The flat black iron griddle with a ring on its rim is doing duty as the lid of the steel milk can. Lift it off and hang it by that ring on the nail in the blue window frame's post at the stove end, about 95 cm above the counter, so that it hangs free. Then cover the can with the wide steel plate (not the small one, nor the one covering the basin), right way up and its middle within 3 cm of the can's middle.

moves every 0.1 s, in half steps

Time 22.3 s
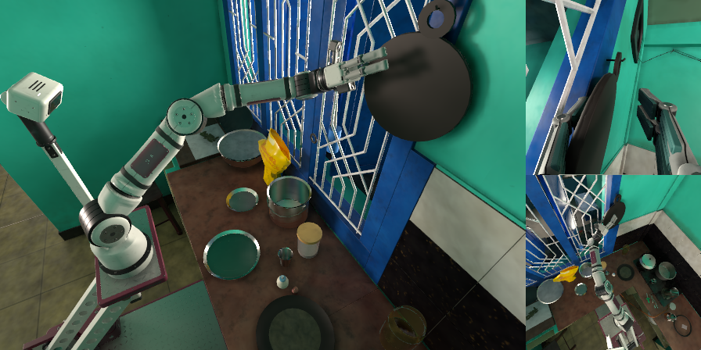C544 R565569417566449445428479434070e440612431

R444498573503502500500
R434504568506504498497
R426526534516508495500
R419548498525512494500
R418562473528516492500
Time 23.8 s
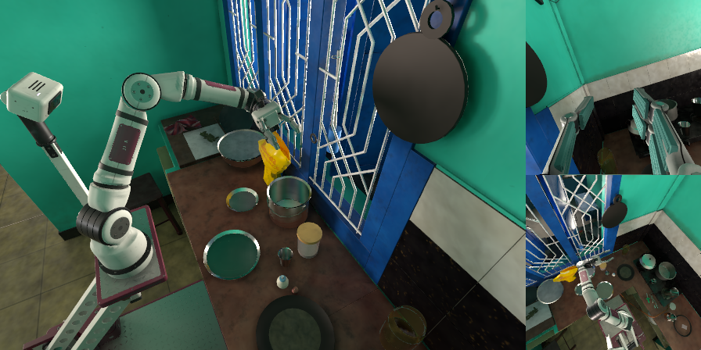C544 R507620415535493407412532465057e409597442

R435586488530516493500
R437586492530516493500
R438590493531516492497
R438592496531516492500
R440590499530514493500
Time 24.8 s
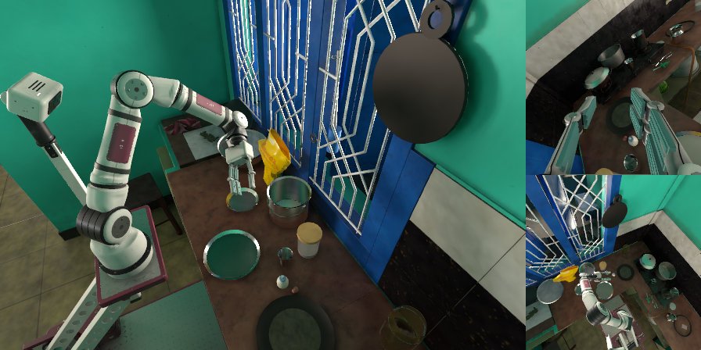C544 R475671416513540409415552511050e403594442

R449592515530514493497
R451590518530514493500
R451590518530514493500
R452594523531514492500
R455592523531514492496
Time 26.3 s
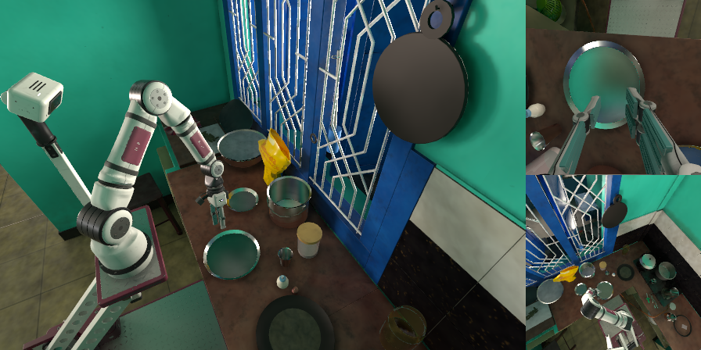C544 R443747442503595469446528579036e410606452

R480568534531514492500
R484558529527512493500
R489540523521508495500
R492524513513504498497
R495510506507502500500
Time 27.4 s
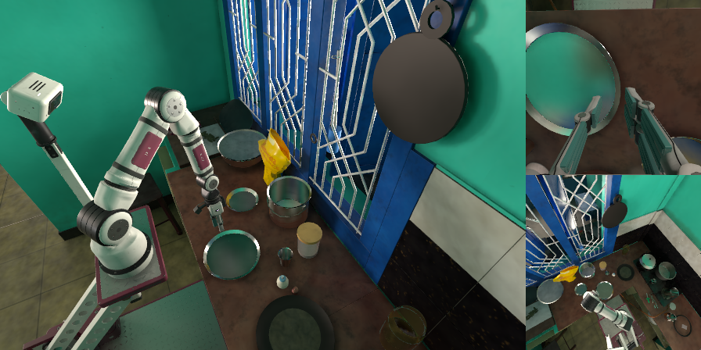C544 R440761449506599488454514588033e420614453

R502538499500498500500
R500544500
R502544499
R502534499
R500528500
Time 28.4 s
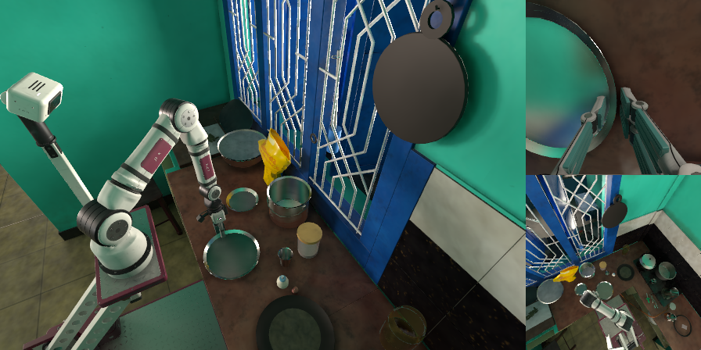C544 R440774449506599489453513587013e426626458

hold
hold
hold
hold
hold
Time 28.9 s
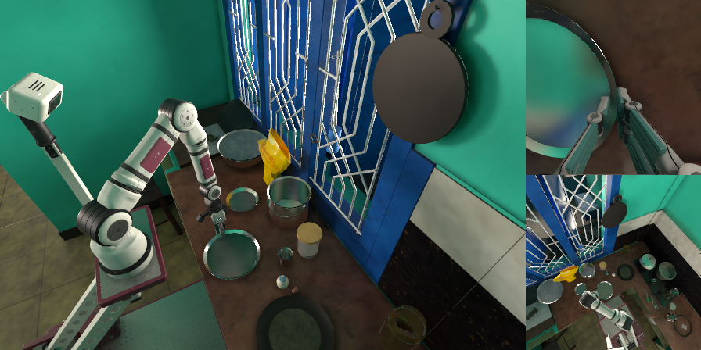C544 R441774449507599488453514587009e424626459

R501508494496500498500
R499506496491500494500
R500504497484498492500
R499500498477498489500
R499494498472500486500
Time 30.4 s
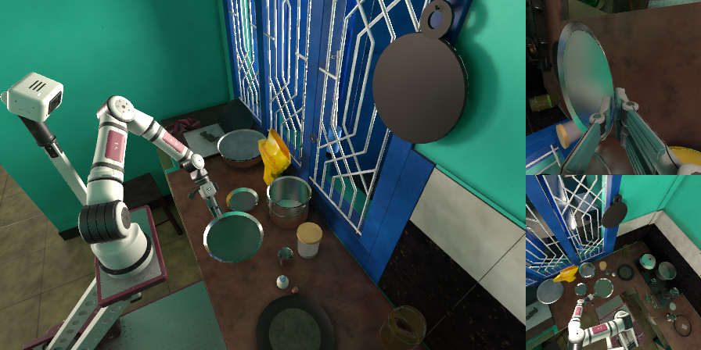C544 R441743452542572445457569558004e363630475

R518426507496464498500
R524442509499464498500
R528454512499464498500
R534468512499464498500
R538476512499462498500
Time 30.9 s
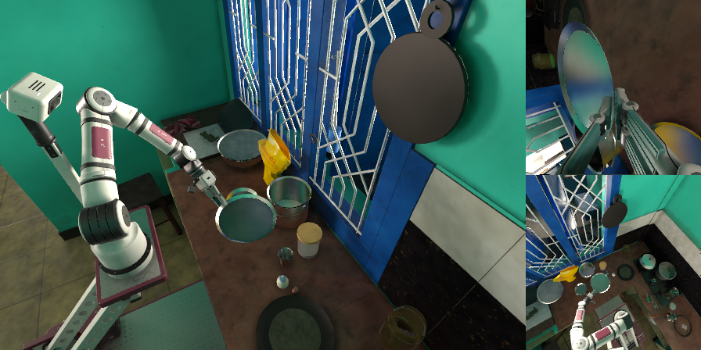C544 R448729455559572462440570539004e355620468

R544480512499464498500
R548484515499464498500
R556490516499464498500
R563492518500462497500
R569494519500462497500
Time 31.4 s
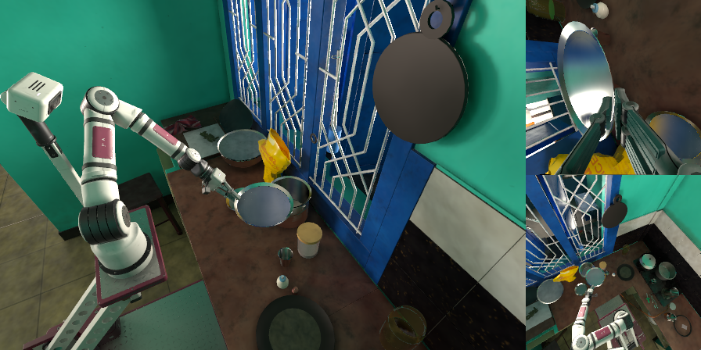C544 R463726459568571485430570515004e359621469

R571496520500464497500
R573498521500468497500
R566500519500472497500
R549500513502480499500
R533498508502486499500
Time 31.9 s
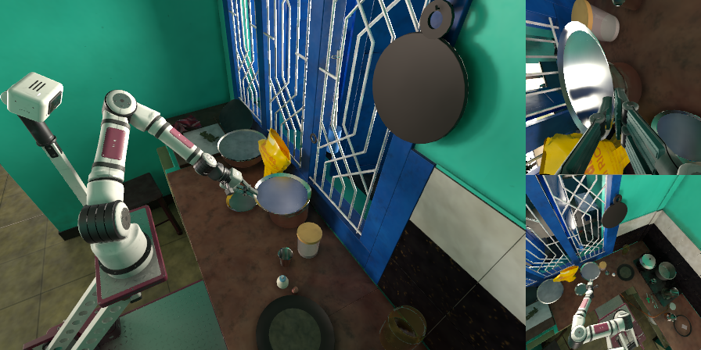C544 R480727465570571505429570495004e371626473

R517496503
hold
hold
R505502504500500497500
R511506512
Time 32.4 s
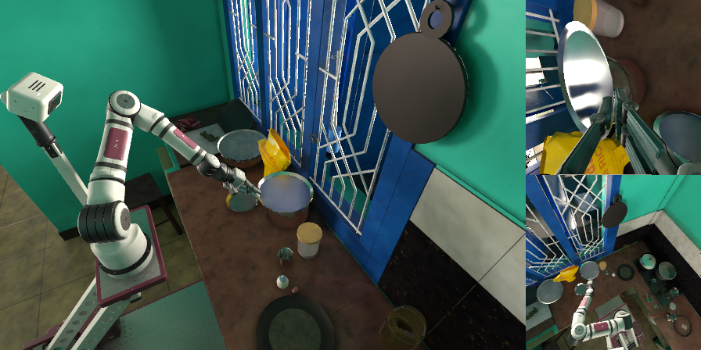C544 R482727466570571507429570493004e373628474

R520512520501500494500
R525516524502500493500
R521522522
R512522513502500496500
R505520504
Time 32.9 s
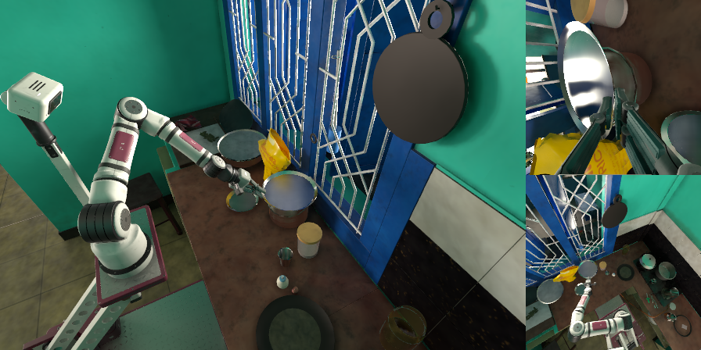C544 R487733471572569508432573494004e376636478

R501516502
R500508497
hold
hold
hold
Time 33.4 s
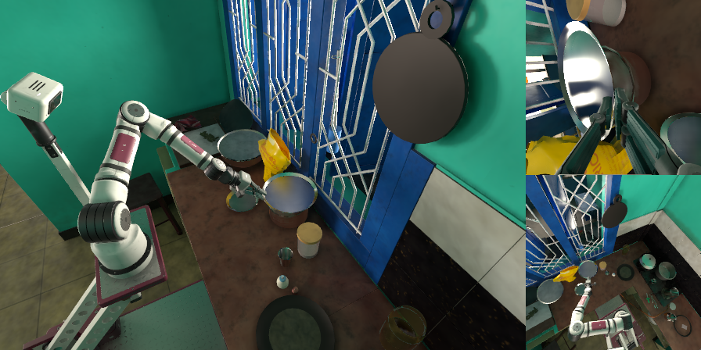C544 R488736472572568508432573494004e376640479

R499496498500500500522
hold
hold
hold
R496494498
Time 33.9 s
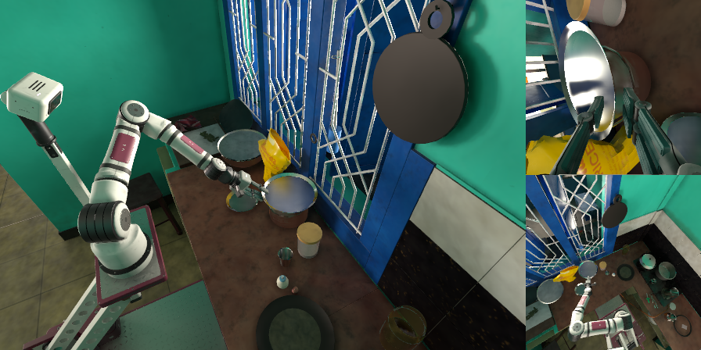C544 R488735472572568508432573494028e376639479

R488488497
R478476497
R466462495
R457448492500500500512
R451434491
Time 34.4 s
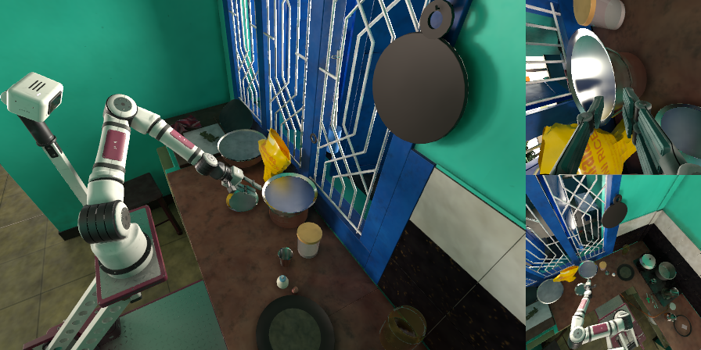C544 R479726471573568508432573494032e368631476

R454426492500500500532
R458420491
R464424492500500500521
R471434491
R480448493500502500509
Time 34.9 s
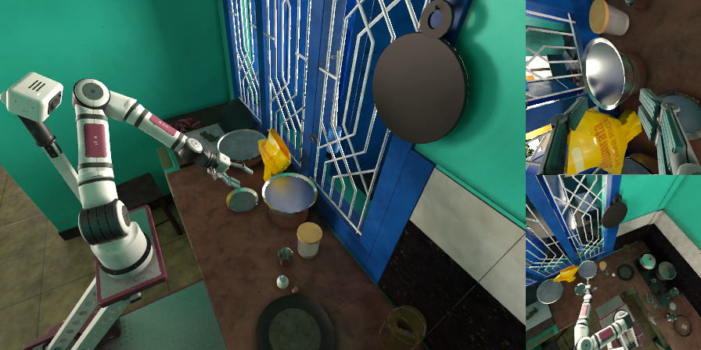C544 R469707469572568508432573494077e358610462

R485464496
R490478497500500500500
hold
hold
hold
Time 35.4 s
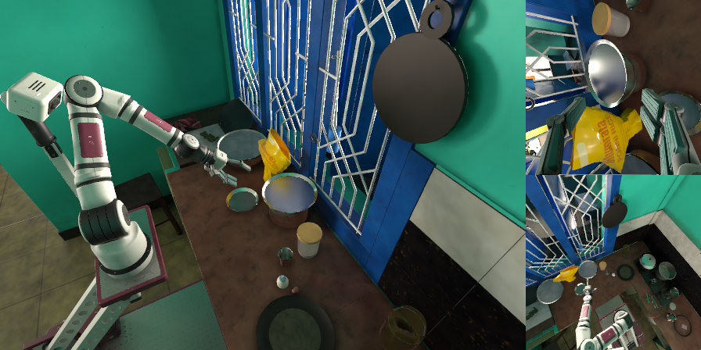C544 R467704468572569508432573494080e356605457

hold
hold
hold
hold
hold
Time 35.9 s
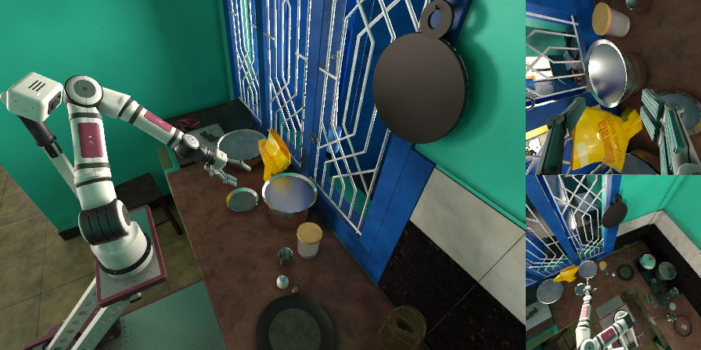C544 R467704468572568508432573494080e356605457

done
